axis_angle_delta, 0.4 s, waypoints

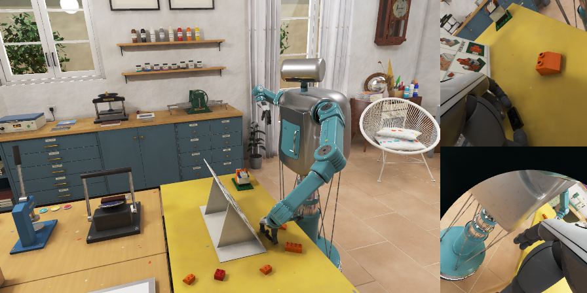R 102 -399 290, 1 0 -100, 0 100 0, 96, tips 15 -12 123, 21 106 124, 4 106 125. L 444 422 -4, 0 0 -100, -18 98 0, 25, tips 16 -19 106, 16 -75 107, 6 -44 74. Base. Camera 853 1319 756, -22 -92 -33, -97 25 -5

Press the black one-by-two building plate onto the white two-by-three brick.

right position: 0.0 0.0 0.0; thumb: 0.0 0.0 0.0; index: 0.0 0.0 0.0
left position: 0.0 0.0 -0.1; rotation: 0.99 0.16 -0.05 0.1; gripper: 1.8; thumb: 0.1 -0.4 0.0; index: 0.0 0.6 0.0; middle: 0.0 0.0 0.0
base: 0.0 0.0 0.0
